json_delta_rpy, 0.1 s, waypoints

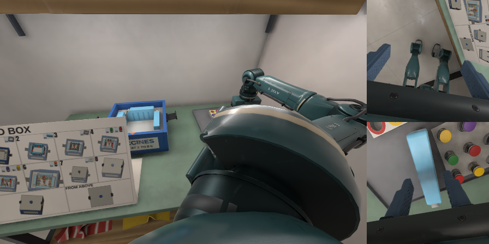R 106 -665 915, -2 -2 -100, -86 -51 3, 48. L 469 103 1190, 0 0 -100, 0 -100 0, 110. Base. Head -59 38. Camera 74 -74 1309, 41 -68 -61, -86 -51 0

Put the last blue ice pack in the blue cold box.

{"right": {"position": {"x": -3.3, "y": 4.2, "z": -12.9}, "rotation": {"roll": 0.7, "pitch": -0.3, "yaw": 0.6}}, "left": {"position": {"x": 0.3, "y": -0.3, "z": -0.5}}, "base": {"forward": 0.0, "left": 0.1, "turn_left": 0.0}, "head": {"pan": 0.2, "tilt": 0.0}}
